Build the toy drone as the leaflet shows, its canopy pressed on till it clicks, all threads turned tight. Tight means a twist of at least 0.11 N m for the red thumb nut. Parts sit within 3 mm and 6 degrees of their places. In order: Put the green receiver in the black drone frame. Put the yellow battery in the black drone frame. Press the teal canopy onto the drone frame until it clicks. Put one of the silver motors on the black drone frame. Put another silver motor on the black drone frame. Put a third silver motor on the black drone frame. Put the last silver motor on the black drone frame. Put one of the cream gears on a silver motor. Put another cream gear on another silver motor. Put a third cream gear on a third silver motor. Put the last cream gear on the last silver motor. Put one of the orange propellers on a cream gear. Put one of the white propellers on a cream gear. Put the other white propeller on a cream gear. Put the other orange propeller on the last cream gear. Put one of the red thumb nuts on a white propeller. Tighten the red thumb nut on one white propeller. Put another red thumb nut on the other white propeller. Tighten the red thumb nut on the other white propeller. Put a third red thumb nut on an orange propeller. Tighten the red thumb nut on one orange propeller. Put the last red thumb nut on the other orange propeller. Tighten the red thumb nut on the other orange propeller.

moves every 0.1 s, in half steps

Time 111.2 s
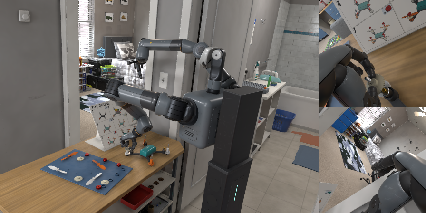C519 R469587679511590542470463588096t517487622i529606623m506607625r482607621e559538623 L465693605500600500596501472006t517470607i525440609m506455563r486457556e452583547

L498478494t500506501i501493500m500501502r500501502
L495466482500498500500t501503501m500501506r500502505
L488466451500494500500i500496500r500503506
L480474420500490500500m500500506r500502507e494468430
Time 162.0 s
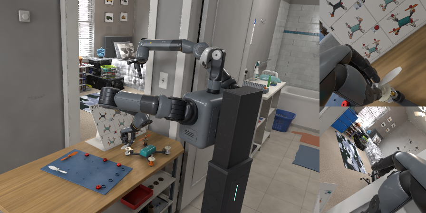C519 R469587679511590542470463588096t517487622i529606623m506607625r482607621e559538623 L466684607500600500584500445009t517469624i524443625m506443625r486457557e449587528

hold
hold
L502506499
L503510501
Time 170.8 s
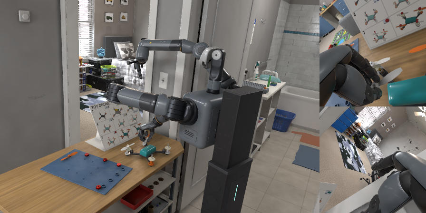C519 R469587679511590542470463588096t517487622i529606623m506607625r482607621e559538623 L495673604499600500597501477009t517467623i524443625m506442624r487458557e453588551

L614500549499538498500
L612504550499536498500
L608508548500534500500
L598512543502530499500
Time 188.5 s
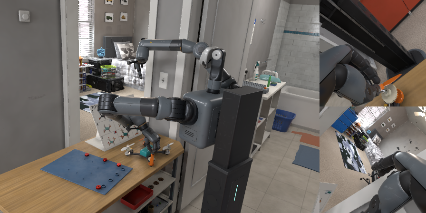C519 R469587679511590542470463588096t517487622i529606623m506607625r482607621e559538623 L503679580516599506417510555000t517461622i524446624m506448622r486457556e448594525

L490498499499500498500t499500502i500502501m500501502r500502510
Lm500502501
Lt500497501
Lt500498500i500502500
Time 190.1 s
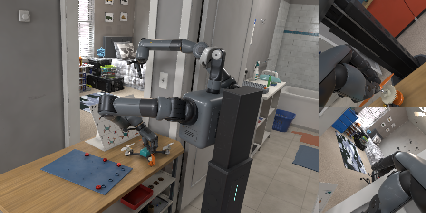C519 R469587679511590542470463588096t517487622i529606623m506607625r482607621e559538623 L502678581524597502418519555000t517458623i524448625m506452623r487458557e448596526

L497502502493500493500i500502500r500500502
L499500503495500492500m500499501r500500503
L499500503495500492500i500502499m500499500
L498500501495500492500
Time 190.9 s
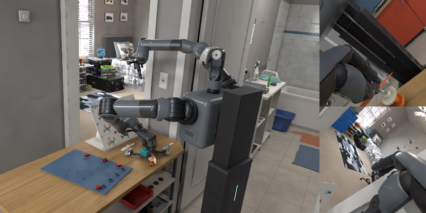C519 R469587679511590542470463588096t517487622i529606623m506607625r482607621e559538623 L501679581536593494422534553000t517459622i524447625m506451623r487459561e449600529

Lt500498500
hold
L500500500
hold
L498500501
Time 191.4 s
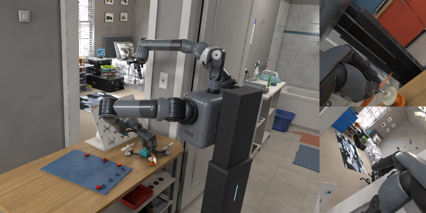C519 R469587679511590542470463588096t517487622i529606623m506607625r482607621e559538623 L501678581536593493422534552000t517459623i524447625m506451623r487459561e449600529

hold
L497502499
L496502500
L496502500
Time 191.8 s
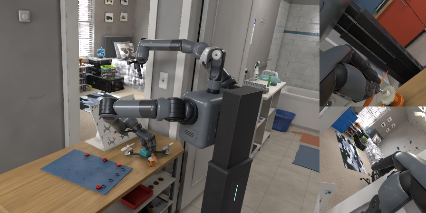C519 R469587679511590542470463588096t517487622i529606623m506607625r482607621e559538623 L500679581536593493422534552000t517459623i524447625m506451623r487459561e449600529

L497502502
L498502501
hold
L500500500
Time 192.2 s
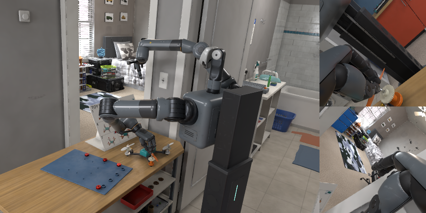C519 R469587679511590542470463588096t517487622i529606623m506607625r482607621e559538623 L500679582536593493422534552000t517459623i524447625m506451623r487459561e449601529

hold
Lt500499499
L500500500
hold
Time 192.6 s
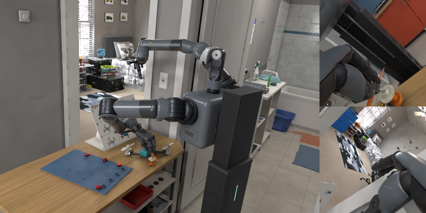C519 R469587679511590542470463588096t517487622i529606623m506607625r482607621e559538623 L499679582536593493422534552000t517459623i524447625m506451623r487459561e449601529

hold
L499502498
hold
L496504498
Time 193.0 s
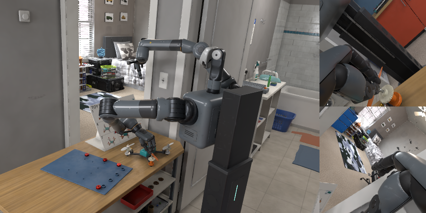C519 R469587679511590542470463588096t517487622i529606623m506607625r482607621e559538623 L499680581536593493422534552000t517459623i524448625m506451623r487459561e449601529

L496504498
L498504497
L498504497t500498500
hold
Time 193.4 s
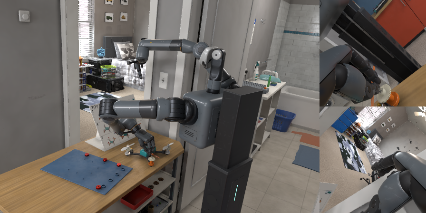C519 R469587679511590542470463588096t517487622i529606623m506607625r482607621e559538623 L499680581536593493422534552000t517459623i524448625m506451623r487459561e449601529

L499502498
hold
Lt500498499
hold
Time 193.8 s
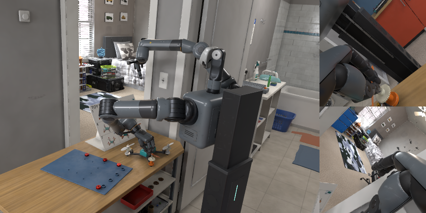C519 R469587679511590542470463588096t517487622i529606623m506607625r482607621e559538623 L498681581536593493422534552000t517459623i524447625m506451623r487459561e449601528

hold
L499502498
L501504497
L500504496
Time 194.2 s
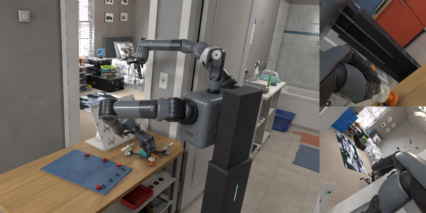C519 R469587679511590542470463588096t517487622i529606623m506607625r482607621e559538623 L498681580536593493422534552000t517459623i524447625m506451623r487459561e449601528

L500504496
L500504496m500500501
L501504497
L501504497i500503499
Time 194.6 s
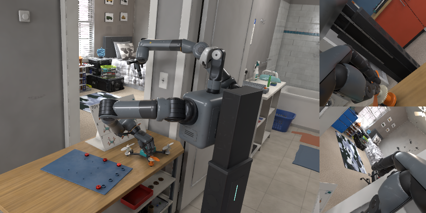C519 R469587679511590542470463588096t517487622i529606623m506607625r482607621e559538623 L498682580536593493422534552000t517459623i524448625m506451624r487459561e449601528

L499504498
hold
hold
hold
L501478502501504502500t500499500i500500499m500498500r500500501
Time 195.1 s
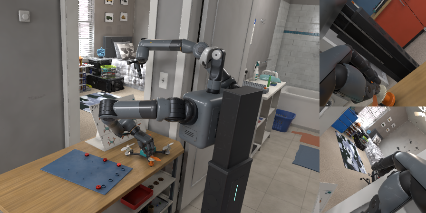C519 R469587679511590542470463588096t517487622i529606623m506607625r482607621e559538623 L498682579536593493422534552000t517459623i524448625m506451624r487459561e449602528

L499462503504512502500t500508501i501492501m500489501r500500503
L500470507513534506500t500517501i502484501m500484501r500501505
L499484510521556511500t500519500i502480500m500479500r500501505
L497492514522568512500t500514500i501486499m500485500
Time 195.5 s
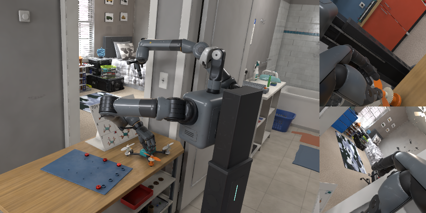C519 R469587679511590542470463588096t517487622i529606623m506607625r482607621e559538623 L497677581530595495436525573021t517473624i525434626m506436625r487460565e449598532

L497496514520570513500e506480558
L499500513517570513500e508478558
L499500513516570514500
L499502510516570514500
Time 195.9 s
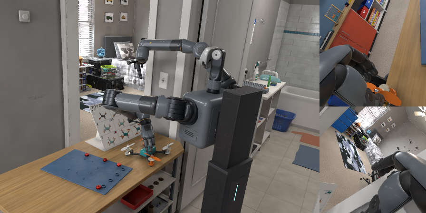C519 R469587679511590542470463588096t517487622i529606623m506607625r482607621e559538623 L496677583519598496482507598036t517480624i526427625m506427625r487460567e450593544

L499504510514570515500
L499506513510570515500
L499508513508570516500
L499518513506568517500
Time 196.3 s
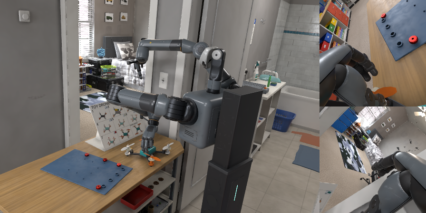C519 R469587679511590542470463588096t517487622i529606623m506607625r482607621e559538623 L495678586507600499535499594036t517480624i526427625m506427625r487460567e453590554

L497526511505562516500
L497536507501538509500
L499540503499512503500
L500526500
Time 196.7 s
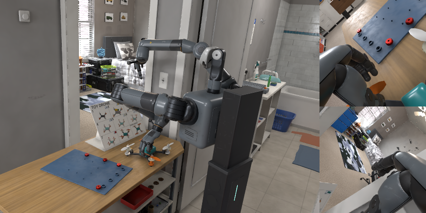C519 R469587679511590542470463588096t517487622i529606623m506607625r482607621e559538623 L494686587500600499562500579036t517480624i526427625m506427625r487460567e457592561

hold
hold
hold
hold
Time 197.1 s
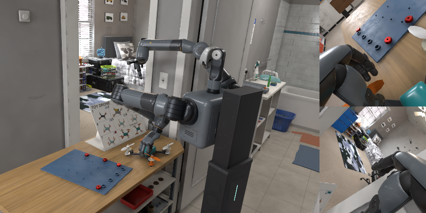C519 R469587679511590542470463588096t517487622i529606623m506607625r482607621e559538623 L494687587500600499561500579036t517480624i526427625m506427625r487460567e457593561

L506500506500524500500t500496500i500502500m500503500
L512500511500548500500t500494500i500505500m500505500
L516498514501554502500m500505500
L519498512499554503500t500495500i500505500m500505500
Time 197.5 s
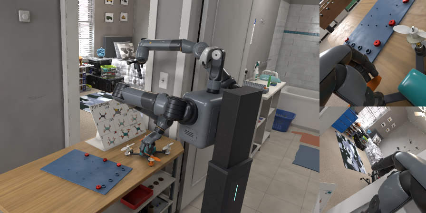C519 R469587679511590542470463588096t517487622i529606623m506607625r482607621e559538623 L496687589500600500581500559028t517475624i526431625m506431625r487460567e459591565

L518500510498554501500t500496500i500505500m500504500
L517500508498552501500t500497499i500501499m500502499r500500499
L518500505500550500500t500499500i500501500m500501500r500499500
L519500504500548500500t500499500i500501500m500501500
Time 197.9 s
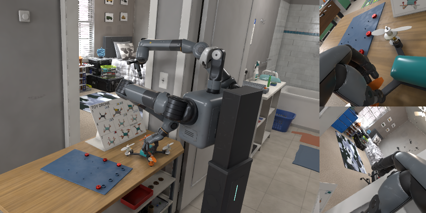C519 R469587679511590542470463588096t517487622i529606623m506607625r482607621e559538623 L500687591500600500598500522020t517471623i525434624m506435624r487460566e462587569

L518498503501546502500t500496499i500503500m500503499r500500498
L517498501501544502500t499500500i500501500m500500501r500501500
L516500499498542501500t500501500m500499500r500500501
L515500498498540501500r500500501
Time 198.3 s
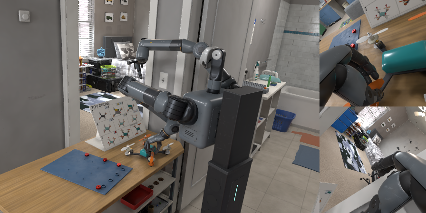C519 R469587679511590542470463588096t517487622i529606623m506607625r482607621e559538623 L504687592500600500599500488018t517470623i525435624m506436625r487460566e465583572

L514500496500536500500
L512500497500532500500
L512500497500530500500
L510498496500528500500
